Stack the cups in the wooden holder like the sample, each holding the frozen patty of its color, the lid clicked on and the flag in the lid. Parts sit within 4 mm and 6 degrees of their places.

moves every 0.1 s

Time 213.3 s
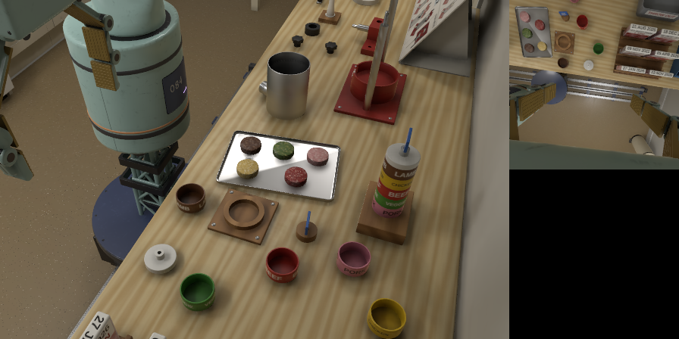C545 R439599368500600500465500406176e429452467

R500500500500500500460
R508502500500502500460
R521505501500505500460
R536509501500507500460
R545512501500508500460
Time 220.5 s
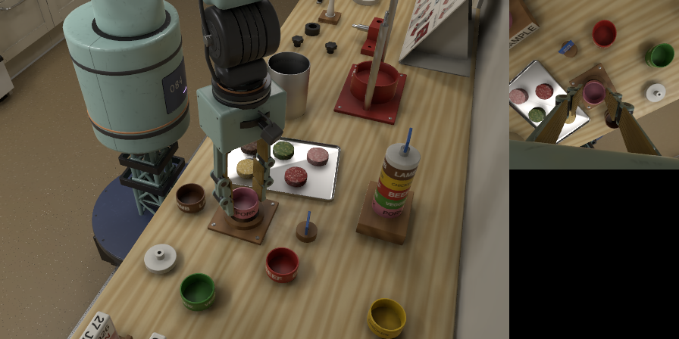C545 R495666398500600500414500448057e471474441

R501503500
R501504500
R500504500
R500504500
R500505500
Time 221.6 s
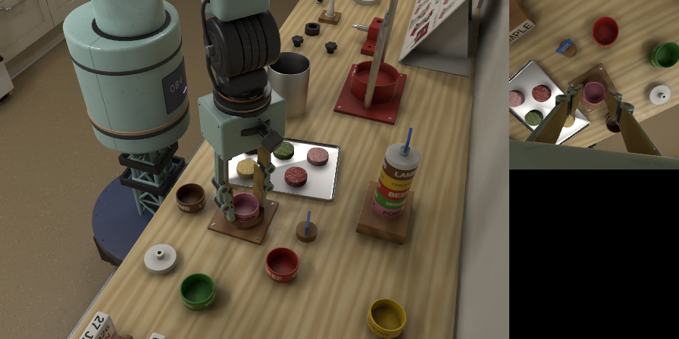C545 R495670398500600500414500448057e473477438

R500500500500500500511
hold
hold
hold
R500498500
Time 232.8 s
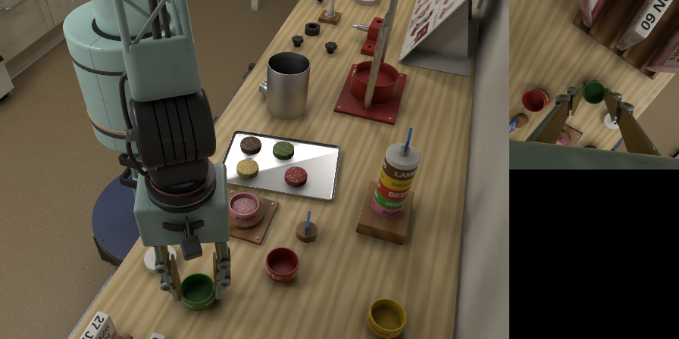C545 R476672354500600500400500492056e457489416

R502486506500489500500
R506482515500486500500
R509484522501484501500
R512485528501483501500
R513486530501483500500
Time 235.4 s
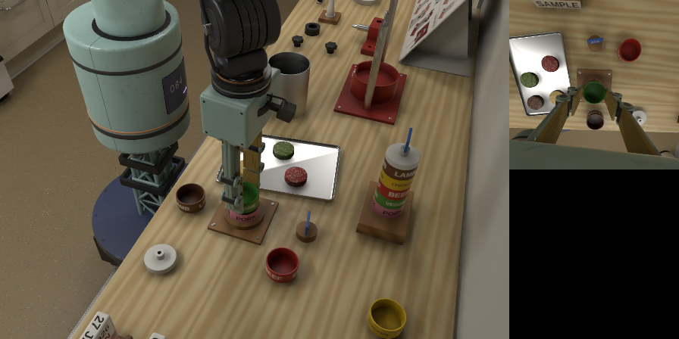C545 R495663399500600500455500411056e469472444

R500504500
R500504500
hold
R500501500
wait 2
R500500500500500500511
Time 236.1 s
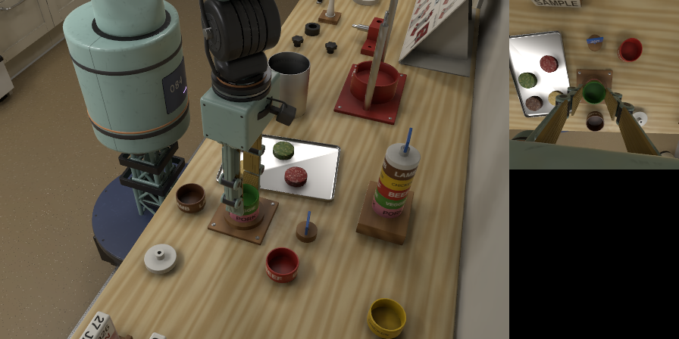C545 R495664398500600500455500411056e470472442

hold
hold
hold
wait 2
R500495500500501500500
R500486501500503500500
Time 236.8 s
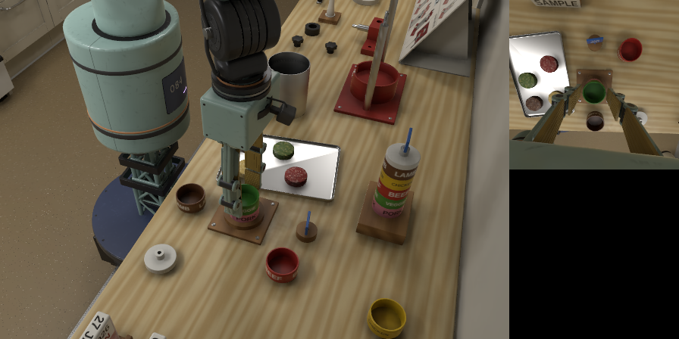C545 R495663398500600500455500411068e470472443

R503479508500504500500
R509477519500505500500
R515483531500506500496
R518491538500506500500
R520499541501506500500
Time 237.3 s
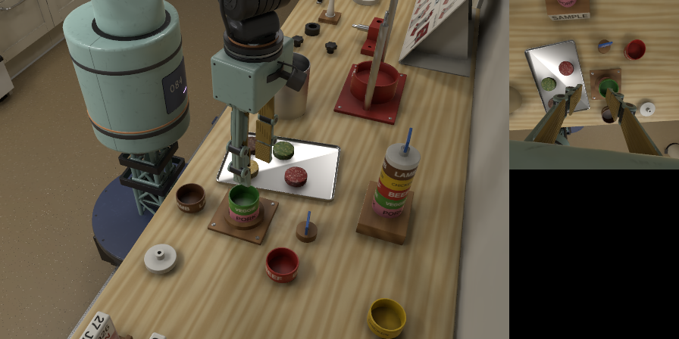C545 R500654410500600499446499416064e470464456

R520503542502506500500
R520506542502506500500
R519509542501506500500
R519513541501507499500
R519516539502507499500
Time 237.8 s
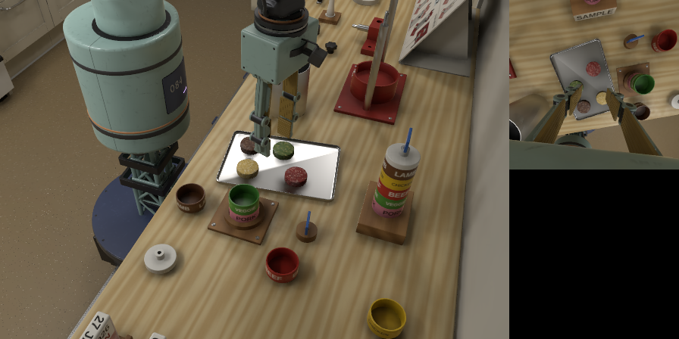C545 R511658433499600498436498423064e481464466

R515519533502506499500
R511520523502506499500
R505518513502505499500
R503514505502503499500
R501508501
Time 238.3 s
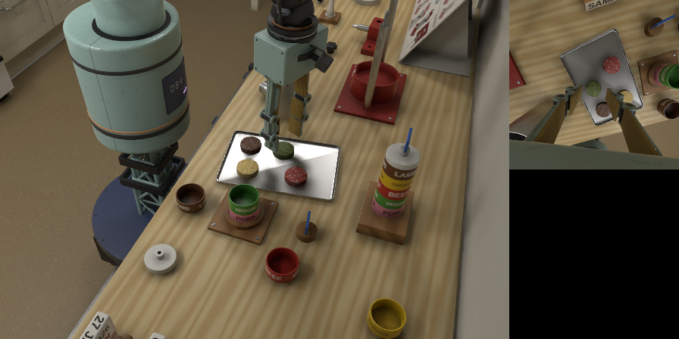C545 R516667443499600499429499430064e492469466

R500503500501501499500
hold
hold
R500508501
R500515501500500500490
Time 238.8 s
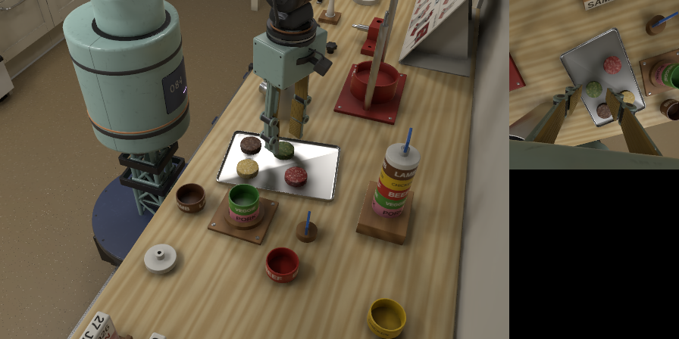C545 R516669444500600500428500431063e493470464

R500514500
R499508500
hold
hold
hold
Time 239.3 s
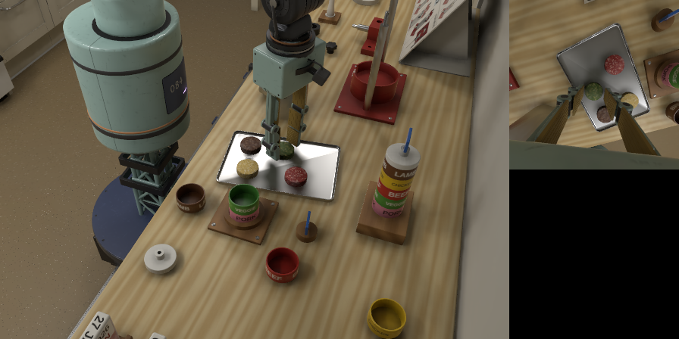C545 R516673444500600500428500431054e496473462

R500500500500500500487
hold
R500500500
hold
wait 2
R499490497500503500500
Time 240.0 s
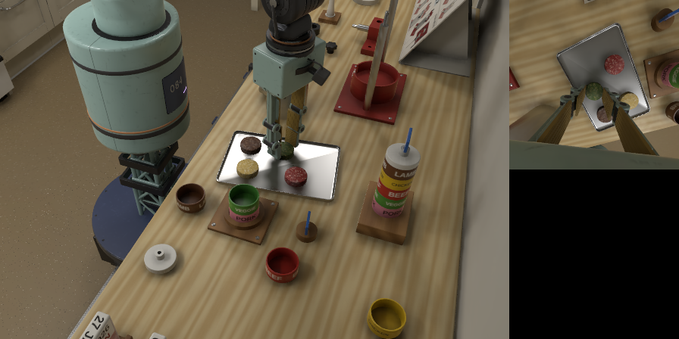C545 R516673444500600500428500431044e496473462

R496479492500506500500
R490473480500508500500
R486474468500509500500
R481476459500509501500
R479479456499509501500
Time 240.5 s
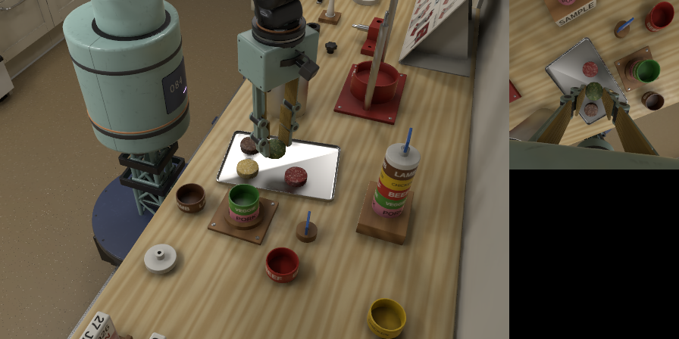C545 R509659429501600501418501443044e481466462

R478483454499510501500
R478485453499510501500
R477489453498510501500
R478493454498510502500
R482499462498509502500
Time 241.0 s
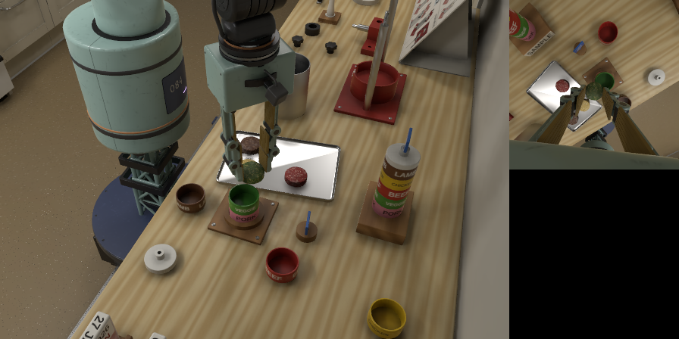C545 R497652404501600502409502459044e467465454

R487506471498509502500
R493510484498507501500
R497510495498504501500
R499506501
R500502501
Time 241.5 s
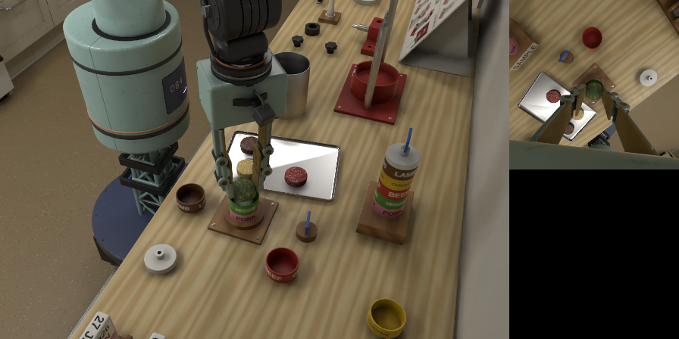C545 R495656399500600500406500467044e467468448

hold
hold
R500501500
R500504500
R500506500
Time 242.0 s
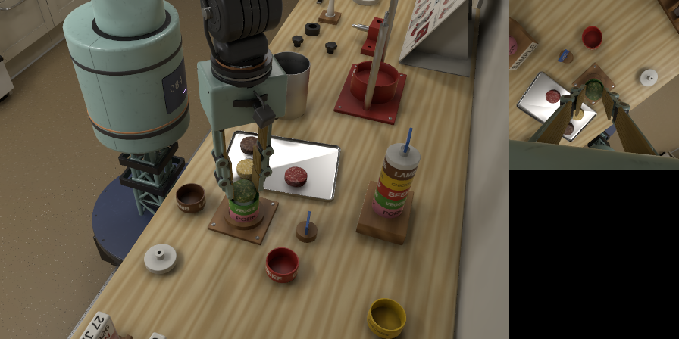C545 R495657399500600500406500467044e467468448

R500506500
R500505500
R500505500
R500504500
R500502500
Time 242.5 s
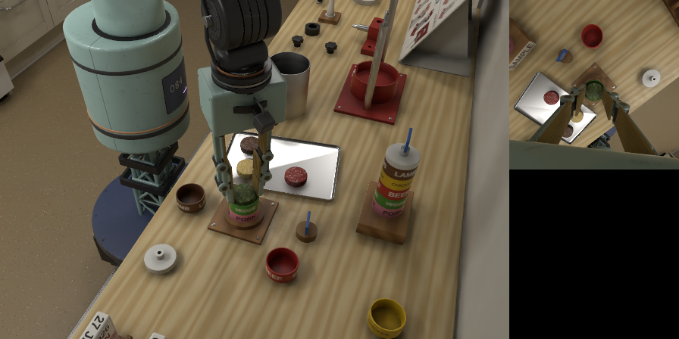C545 R495660399500600500406500467044e468470446

R500501500500500500522
R500500500
hold
hold
hold
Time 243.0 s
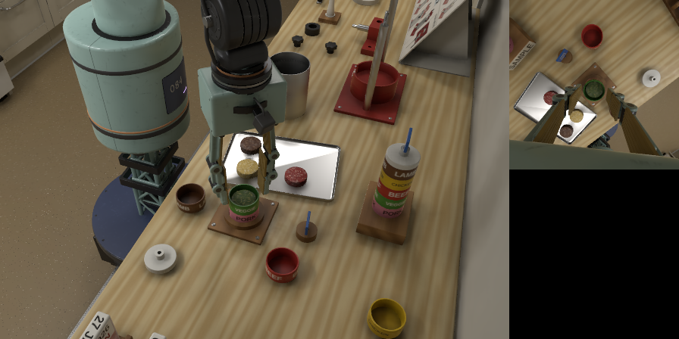C545 R495660399500600500406500467066e469470446

hold
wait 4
R503493496500502500510
R506486490500504500500
R512487478500506500500
R518495467500507500500
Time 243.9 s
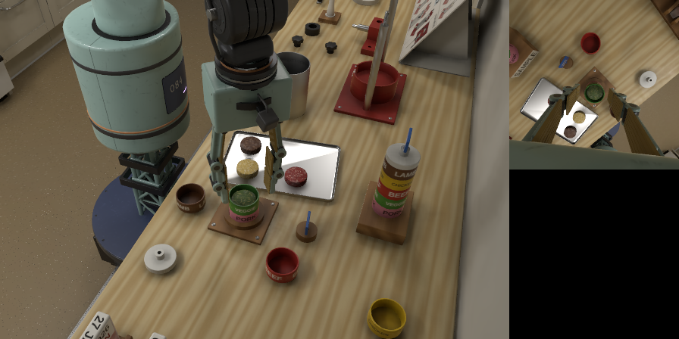C545 R497655394500600499404500472076e468469446

R522502461501507500500
R523505460500507500500
R522509460499507500500
R521512462499507499500
R517515470498507499500
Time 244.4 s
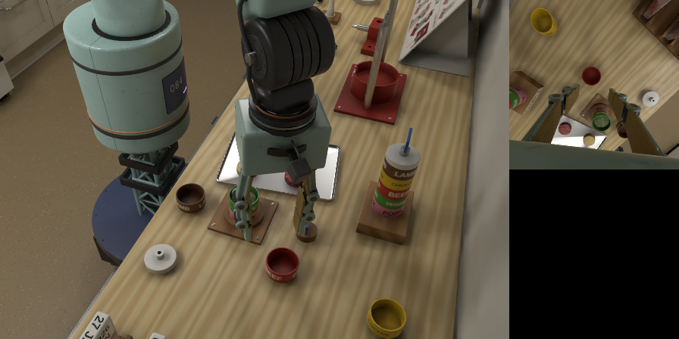C545 R508658375499600502401499484076e475480434

R511516479498506499500
R506514490498504499500
R502511496498503499500
R500505500
hold
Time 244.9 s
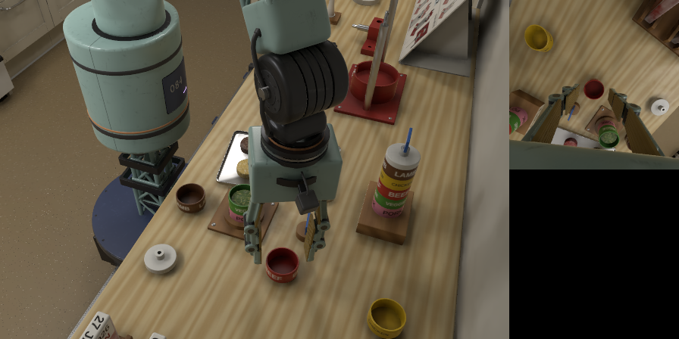C545 R512665367499600501400499493076e478486429

hold
hold
R500508500
R500516500
R500518500
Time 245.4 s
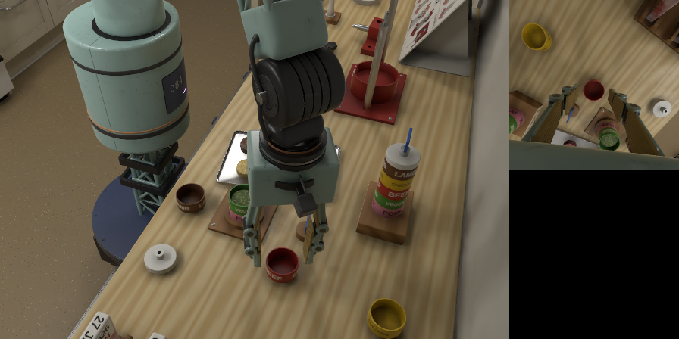C545 R512668367500600500400500493076e479488427

R500512501500500500491
R500507501
R500506500
hold
hold
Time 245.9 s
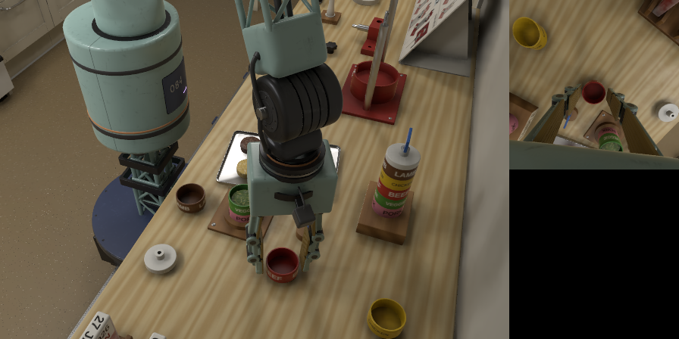C545 R512673367500600500400500493067e480490425

R500500500500500500486
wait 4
R500500500500500500496
hold
hold
R500492500500495500500
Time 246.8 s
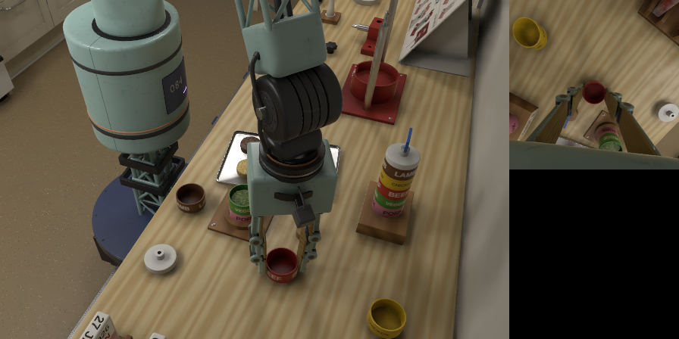C545 R512673367500600500400500493056e480490425

R499483502500489500500
R496475508500486500500
R493473513500485500500
R489473519500484500500
R487475524501484500500
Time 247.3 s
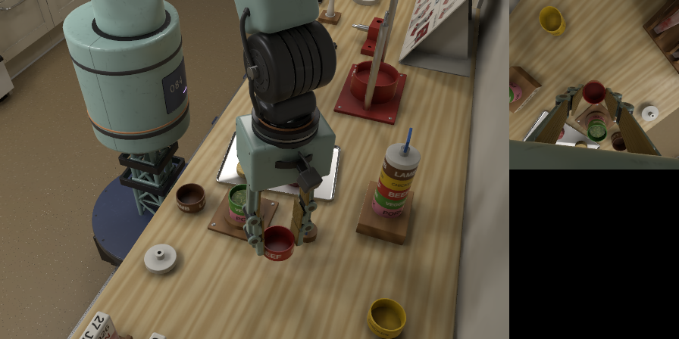C545 R509660373500600499405500468056e475480434

R485478527501484501500
R484480528502484501500
R483484530502483501500
R483487531502483501500
R483492531501484501500
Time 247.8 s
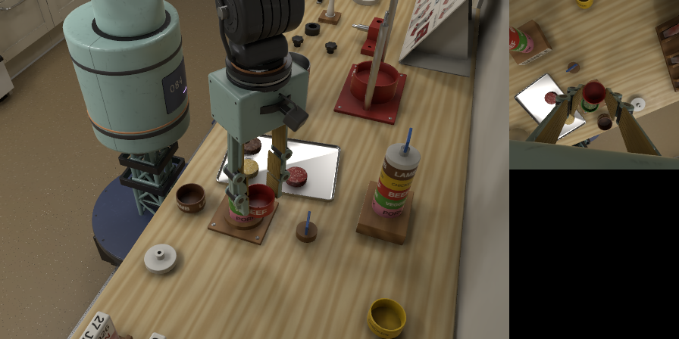C545 R500650388501600499420500440056e467468448

R483498530501484501500
R487507522501484501500
R493513513502485501500
R497513505502489501500
R499509501501493500500
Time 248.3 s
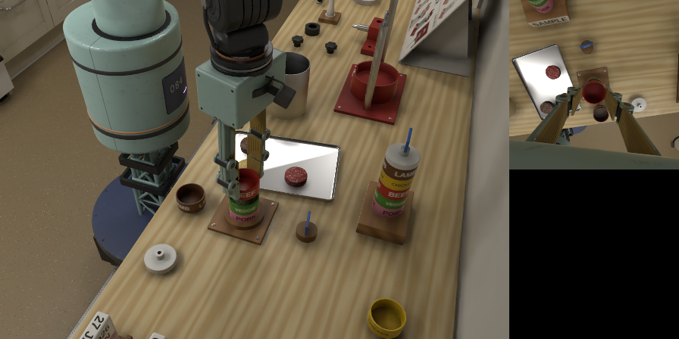C545 R495654399500600500440500420056e466467450

R500504500500497500500
R500502500
hold
hold
hold
R500501500
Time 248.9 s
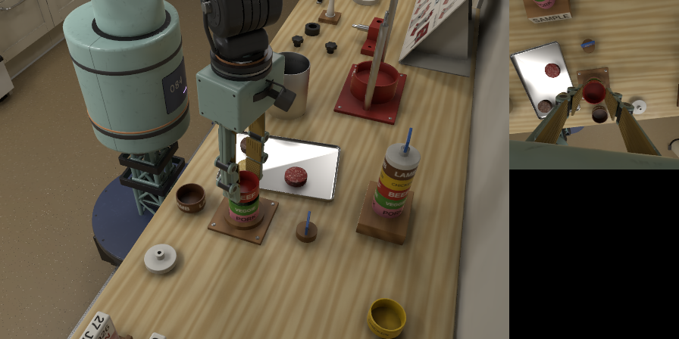C545 R495655399500600500442500419056e467467449

R500503500
R500505500
R500504500
R500504500
R500503500
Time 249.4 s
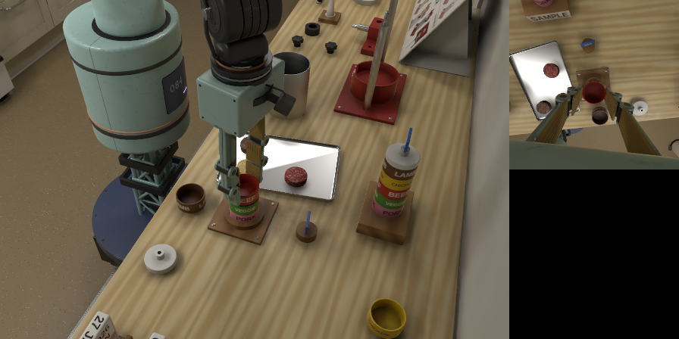C545 R495657399500600500442500419056e467468447

R500502500
hold
hold
R500500500500500500511
hold
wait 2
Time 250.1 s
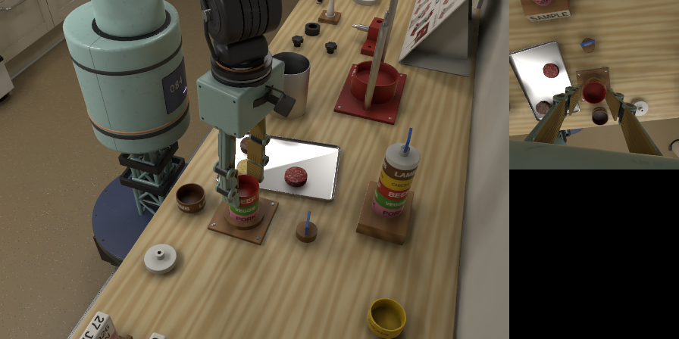C545 R495658399500600500442500419068e468469447

R500499500
R500490500500502500500
R502480501500503500500
R510474509500505500500
R520477518500506500496
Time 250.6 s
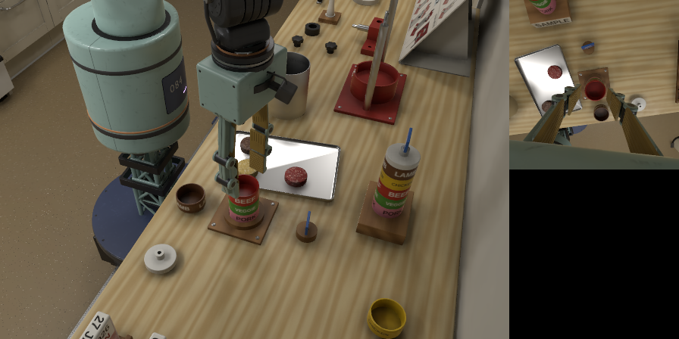C545 R496650400500600500438500421068e466465453

R529489527500506500500
R533503531501505500500
R534514531501505500500
R533520530501506499500
R530526528501506499500
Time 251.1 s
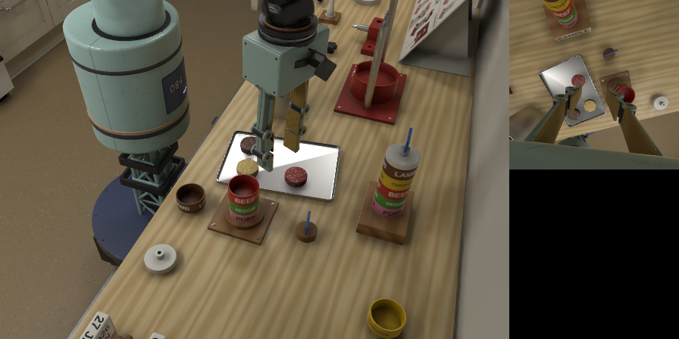C545 R513652415499600499430499429064e477465461

R526531524501506499500
R519531517501506499500
R511527510501505498500
R504520504501504498500
R501512501
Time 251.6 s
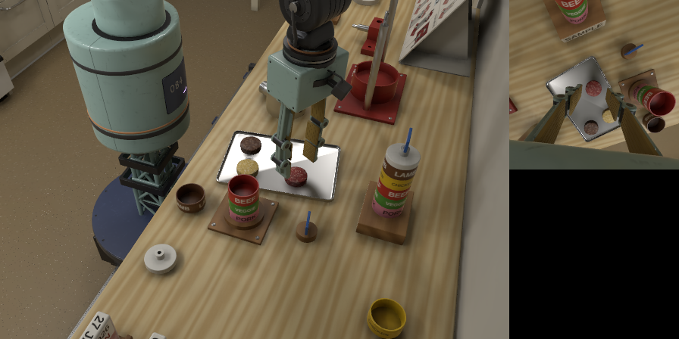C545 R522666423499600499423499436064e491473457

R500506500
R500502500
hold
hold
R500508500
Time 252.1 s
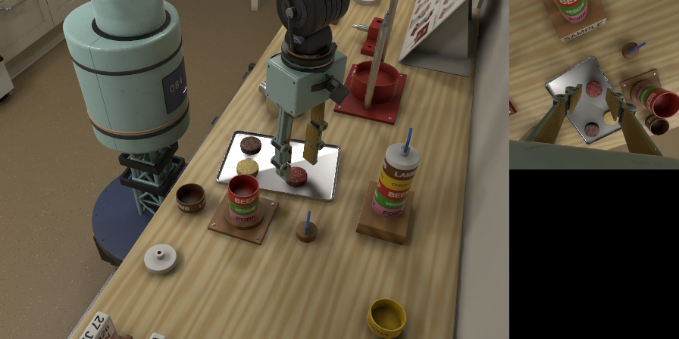C545 R522668423500600500423500437064e491474456

R500514500500500500490
R500514500
R499508501
R500504500
hold
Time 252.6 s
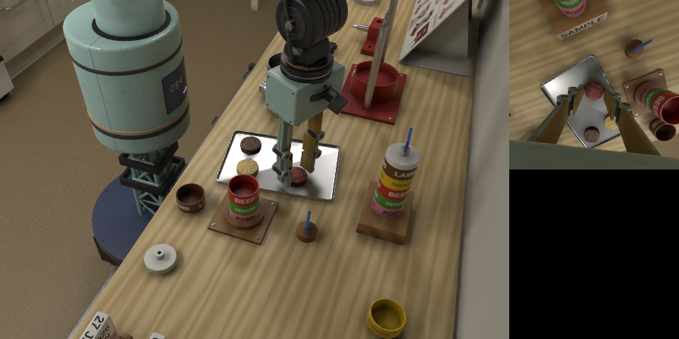C545 R522673423500600500423500437054e494477453

hold
R500499500500500500487
hold
hold
hold
hold
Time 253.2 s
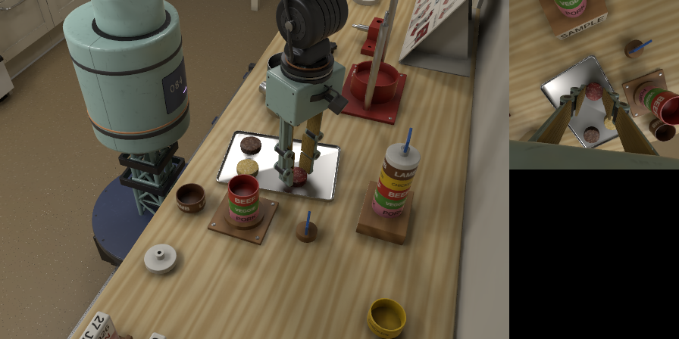C545 R522673423500600500423500437044e494477453

hold
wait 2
R498490499500503500500
R495480497500505500500
R489470491500506500500
R484467484500507500500
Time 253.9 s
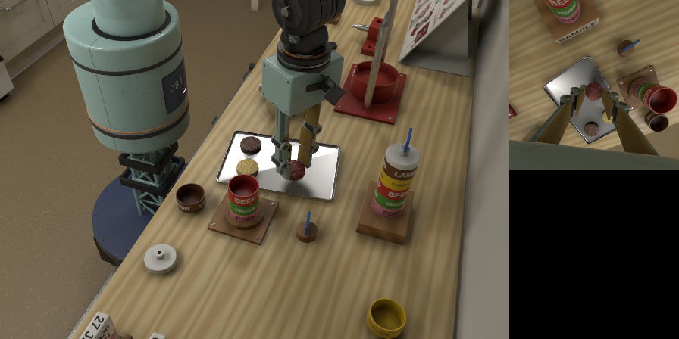C545 R520665421500600499419500441044e488472456

R478465479501508500500
R474467475500508501500
R472470473500508501500
R470473472500508501500
R468478471499508501500
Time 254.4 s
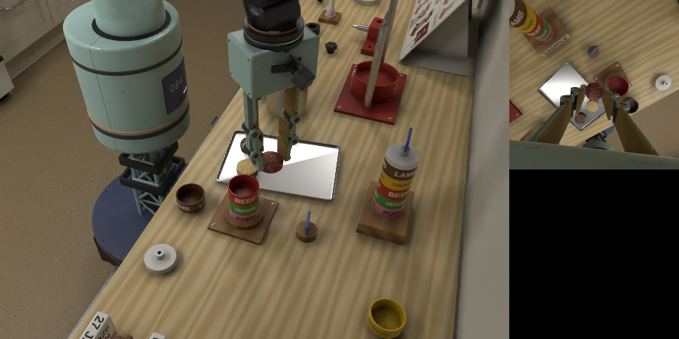C545 R506648409502600501411502454044e469463459

R469486471499508502500
R476500477499507502500
R485513484499507502500
R493516493499505502500
R498511498499503501500
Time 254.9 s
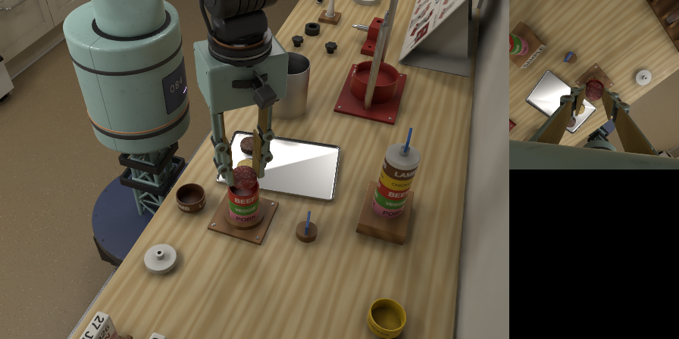C545 R495648398501600501406501466044e464464453

R500506500
hold
hold
hold
R500501500
R500503500
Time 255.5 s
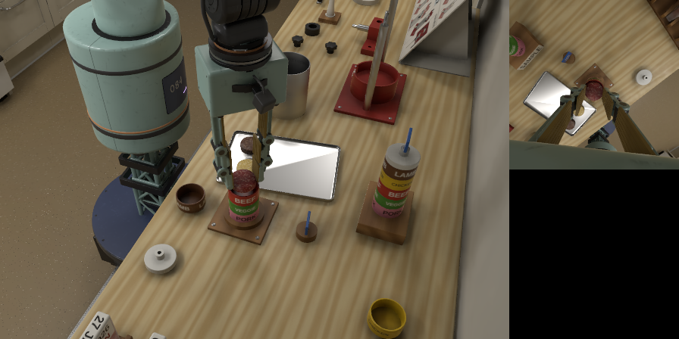C545 R495650398500600500406500467044e464465452

R500505500
R500506500
R500505500
R500505500
R500504501
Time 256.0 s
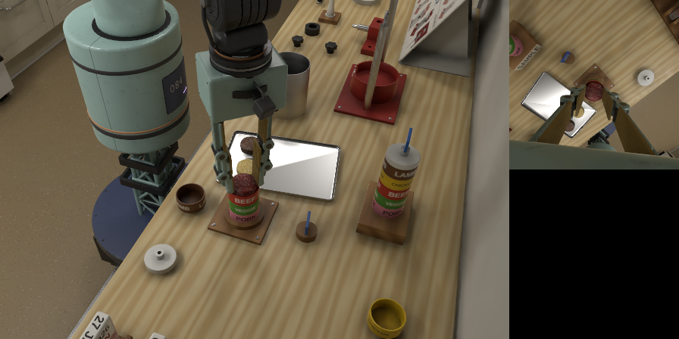C545 R495653398500600500406500467044e465466450

hold
R500501500500500500522
hold
R500500500
hold
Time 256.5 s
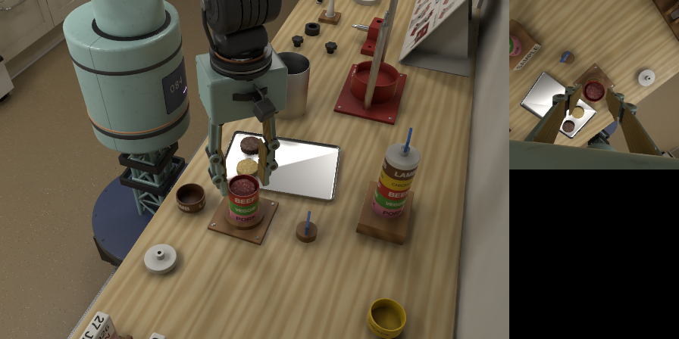C545 R495653398500600500406500467066e466467450

hold
hold
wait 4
R504493496500502500510
R510486491500503500500
R519486482500503501500
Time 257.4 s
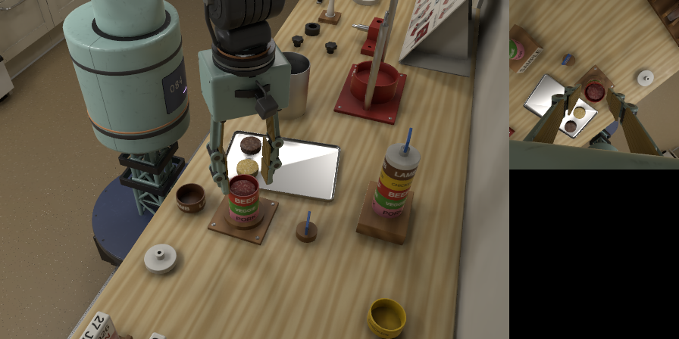C545 R496650397500600500405500469074e466466451

R528493472500503500500
R535499467500504500500
R536502466500504500500
R537504465499504499500
R536506465499504499500
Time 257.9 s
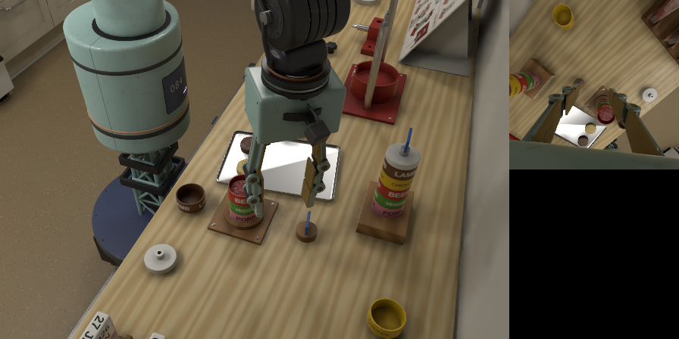C545 R512649382499600501403499475076e475474443

R536507466499504499500
R537509466498503499500
R536510466498503498500
R536510466498504498500
R535511466498504498500
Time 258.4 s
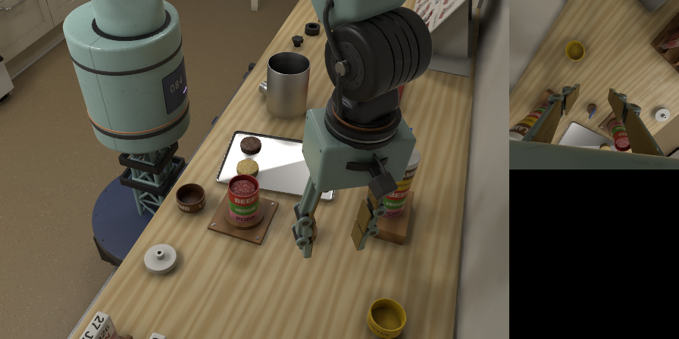C545 R531653363499600502402499482076e486488432

R535512466498504498500
R535514467498504498500
R533516468498504499500
R527516474498503499500
R520515481498503498500
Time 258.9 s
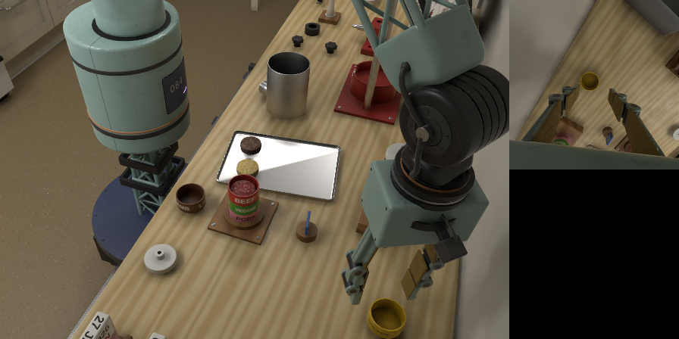C545 R550661345498600502401498490076e497506421

R511513490498503498500
R504511496
hold
hold
hold
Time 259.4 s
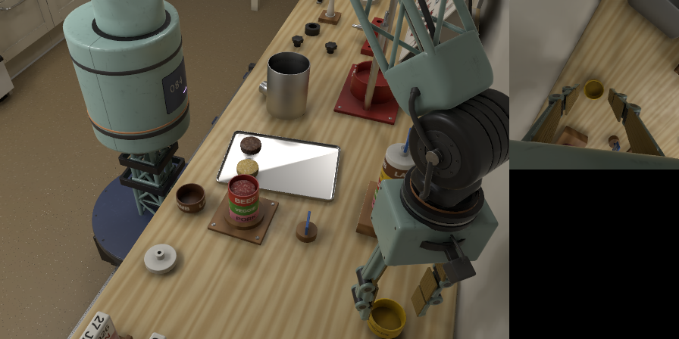C545 R553665342500600500400500493076e499509419

hold
R500509500
R500517500
R500518500
R500512501500500500491
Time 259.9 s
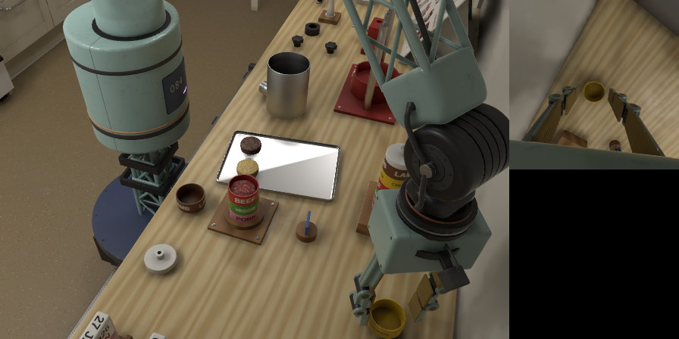C545 R553670342500600500400500493076e500512417

R500507500
R500506500
R500503500
hold
hold
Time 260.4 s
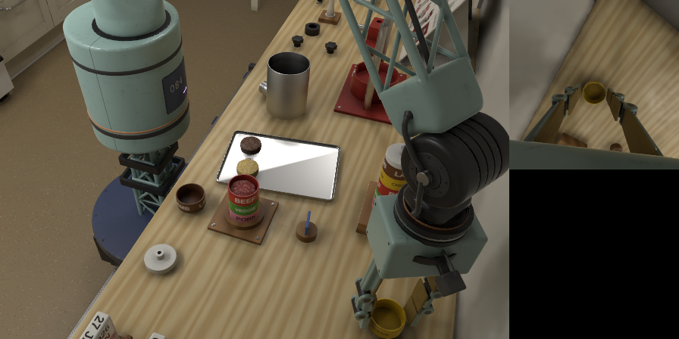C545 R553673342500600500400500493067e501514417

R500500500500500500486
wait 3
R500500500500500500495
hold
hold
R496491504500496500500
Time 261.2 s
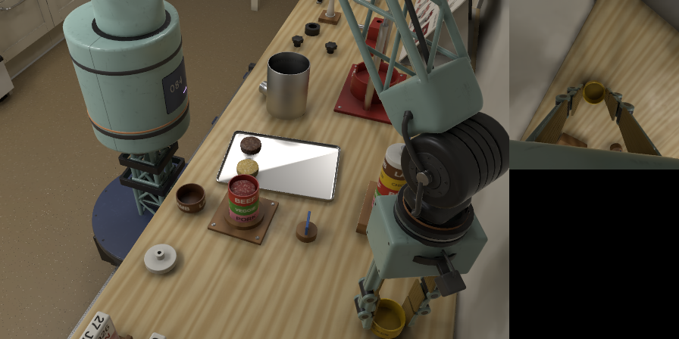C545 R553673342500600500400500492057e501514417

R491483509500492500500
R482476517500489500500
R474477525500488500500
R468478531501487500500
R465478533501487501500
